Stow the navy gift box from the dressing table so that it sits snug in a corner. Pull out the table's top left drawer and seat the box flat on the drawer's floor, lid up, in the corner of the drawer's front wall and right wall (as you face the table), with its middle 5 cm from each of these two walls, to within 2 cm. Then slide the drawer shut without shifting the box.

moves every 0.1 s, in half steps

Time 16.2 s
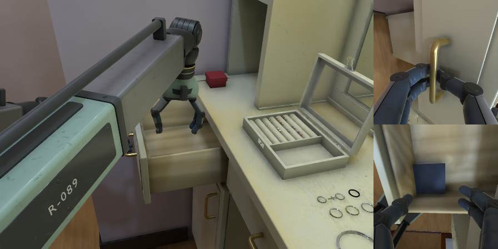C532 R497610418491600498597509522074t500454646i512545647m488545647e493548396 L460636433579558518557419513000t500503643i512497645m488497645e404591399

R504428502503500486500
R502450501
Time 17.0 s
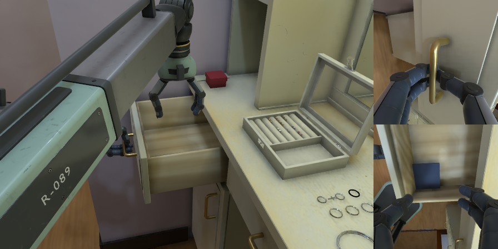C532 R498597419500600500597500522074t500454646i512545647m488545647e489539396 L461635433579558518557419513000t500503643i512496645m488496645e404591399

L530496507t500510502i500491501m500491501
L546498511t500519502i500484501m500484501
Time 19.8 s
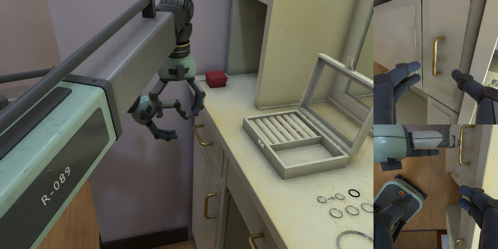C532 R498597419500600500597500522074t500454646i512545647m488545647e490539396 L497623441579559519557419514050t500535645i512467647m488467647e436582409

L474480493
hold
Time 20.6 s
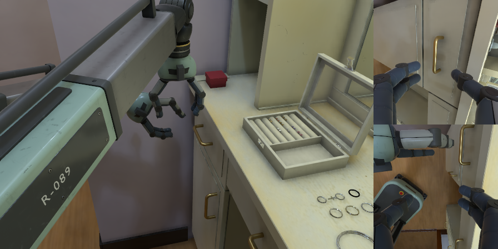C532 R498597419500600500597500522074t500454646i512545647m488545647e490539396 L494621440579559518557419514050t500534646i512467647m488467647e433580408

hold
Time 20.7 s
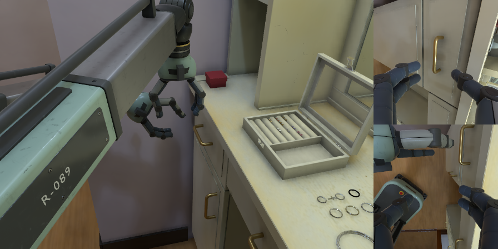C532 R498597419500600500597500522074t500454646i512545647m488545647e490539396 L494621440579559518557419514050t500534646i512467647m488467647e433580408

L500498500
done
